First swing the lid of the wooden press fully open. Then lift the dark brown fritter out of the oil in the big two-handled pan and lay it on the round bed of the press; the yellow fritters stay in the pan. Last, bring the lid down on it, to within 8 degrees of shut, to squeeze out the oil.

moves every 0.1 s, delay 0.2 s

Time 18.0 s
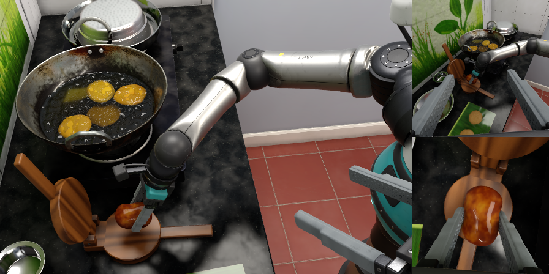C548 R458708379458591492482500598049e526650435 L533597318441538571577499564080e599624242

R491521497
R493516498
R496510498500500500531
R499505499
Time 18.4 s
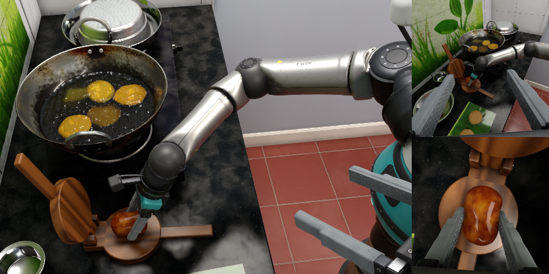C548 R455717378459591492482500598049e526654431 L533597318441538571577499564080e599624242

hold
hold
hold
hold
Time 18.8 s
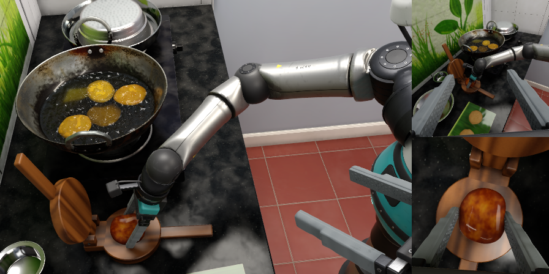C548 R454720377459591492481500598070e525655429 L533597318441538571577499564080e599624242

hold
hold
R504484501
R508467502500500501494
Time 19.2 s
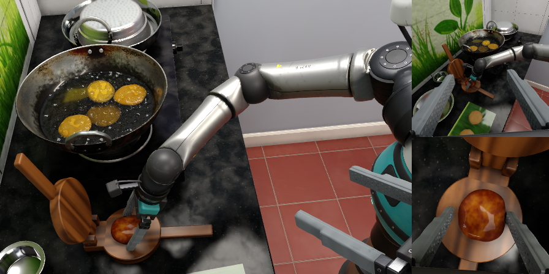C548 R454720377458591492481500598080e526655429 L533597318441538571577499564080e599624242

R504455500499501504500
R497451498499502506486
R490448496499502509500
R486448494499503511492
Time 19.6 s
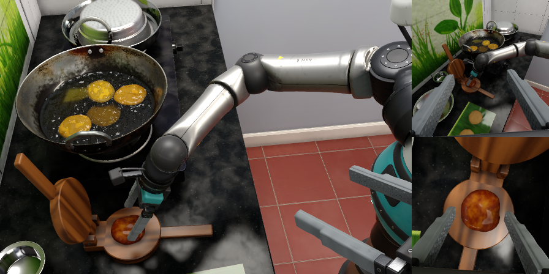C548 R456708378456589492482500598074e526650434 L533597318441538571577499564080e599624242

R485449495499504511500
R483449495498503511493
R479450496498503511500
R477452497499503510497e493480492
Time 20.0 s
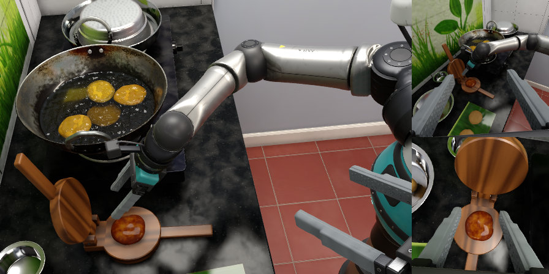C548 R451685376443582493487499599058e524643434 L533597318441538571577499564080e599624242

R472454499499503510500
R468457500499503509500
R464461502499502508500
R462465504499502508500
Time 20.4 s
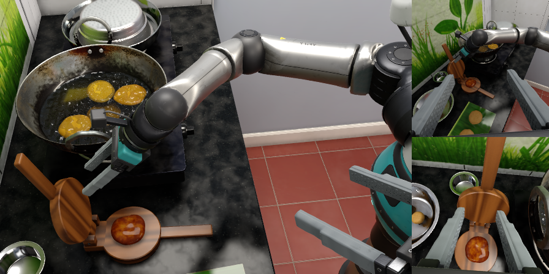C548 R440663375430571494491499600048e521635431 L533597318441538571577499564080e599625242

R466472504500502507500
R474478503500502505500
R486488502
R496496501
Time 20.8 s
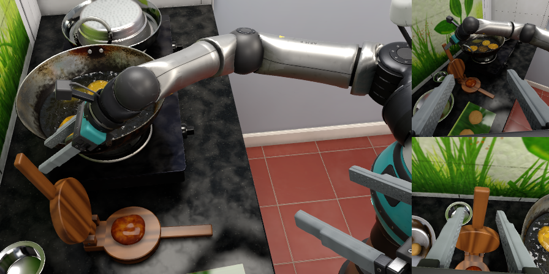C548 R425648376423563496495500600048e518629423 L533597318441538571577499564080e599625242

hold
R500500500
R499502499500500500496
R493509498
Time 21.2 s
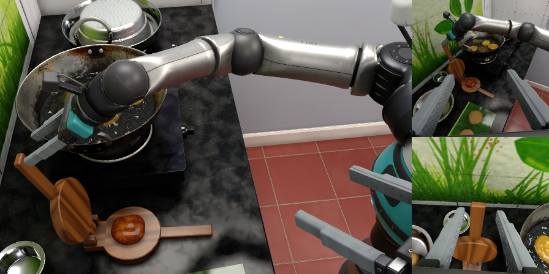C548 R422645377421562497496500600048e518627421 L533597318441538571577499564080e599625242

R487515497500500500495
R483517497
R483515497
R486512499
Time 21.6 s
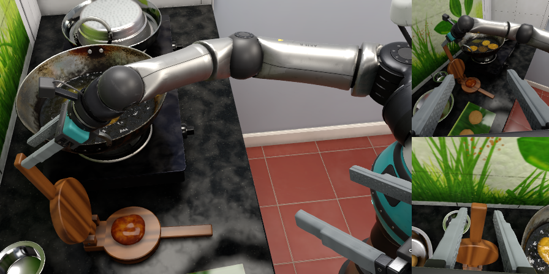C548 R419648376422562497496500600039e517628418 L533597318441538571577499564080e599625242

R489508499
R494505500
R498501500500500501497
R500500501
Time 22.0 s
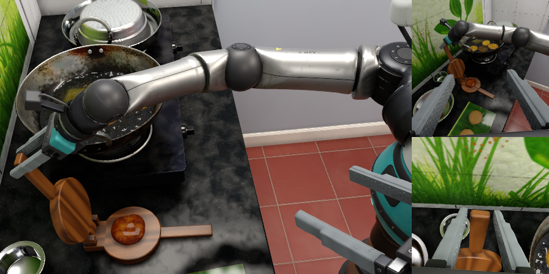C548 R412654375422562496496500600039e516630411 L533597318441538571577499564080e599625242

R500500500500500500488
hold
hold
R500500500500500500494
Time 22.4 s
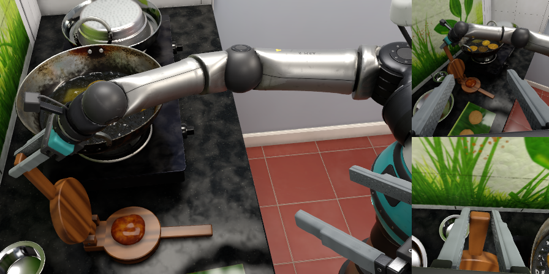C548 R412654375421561496495500600028e516630411 L533597318441538571577499564080e599625242

hold
hold
R517496501500500498500
R535493502500499496500
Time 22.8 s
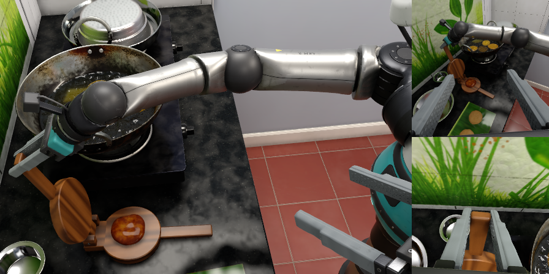C548 R412654375421562497496500600028e516630411 L533597318441538571577499564080e599625242

R548493503500499495500
R553496504500500494500
R554501504500500494500
R555505504500500493500
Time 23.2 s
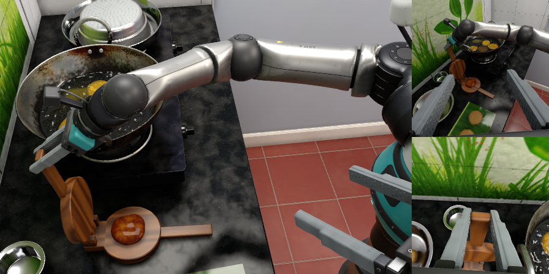C548 R424652376424564496495500600028e518630422 L533597318441538571577499564080e599625242

R555510504500500493500
R554514504500500493500e511502523
R552519504500500493500
R550523503500500493500
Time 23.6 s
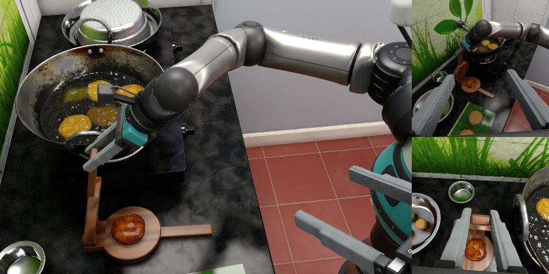C548 R448654377429570497495500600028e523632435 L533597318441538571577499564080e599625242

R548528503500500493500
R546532503500500493500
R542536502500500493500
R538540502500500493500
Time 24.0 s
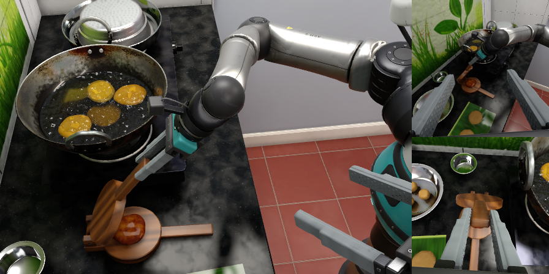C548 R469664378434575497495500600028e527636443 L533597318441538571577499564080e599624242

R533544502500500493500
R529546501500500493500
R524548501500500493500e509518505
R519547501499500494500e509516504
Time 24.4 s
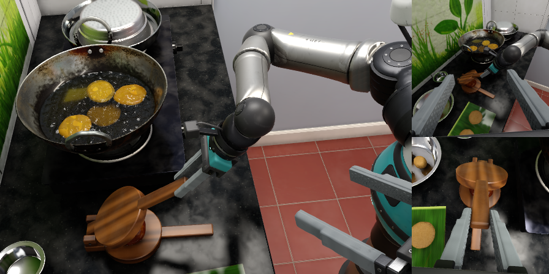C548 R486681379441581498495499600028e531643447 L533597318441538571577499564080e599624242

R513539501499500495500
R508531501499500496500
R505526500499500496500
R504523500499500497500
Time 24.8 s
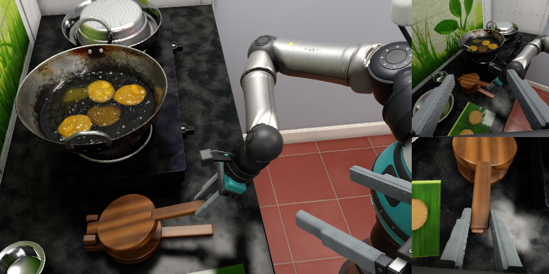C548 R495701380447585498495500600028e535651448 L533597318441538571577499564080e599625242

R503518500500500498500
R502512500500500498500
R502510500
R502510500499500498500
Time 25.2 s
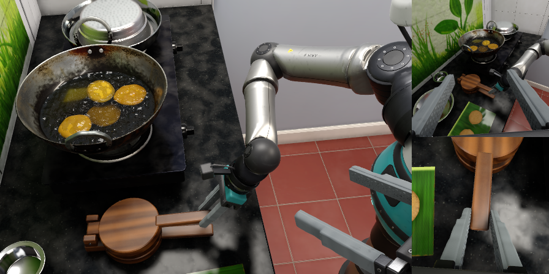C548 R496711380450587498495500600028e537655448 L533597318441538571577499564080e599625242

R502510500
R502510500499500498500
hold
hold
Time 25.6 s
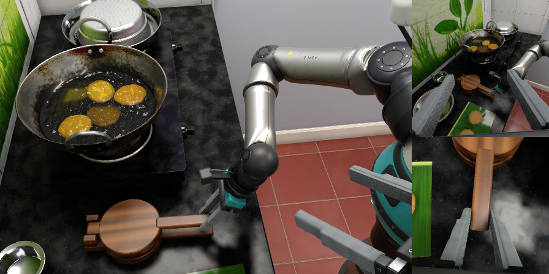C548 R496714380452587498495500600028e537657447 L533597318441538571577499564080e599625242

hold
R500500500500500500500
hold
hold
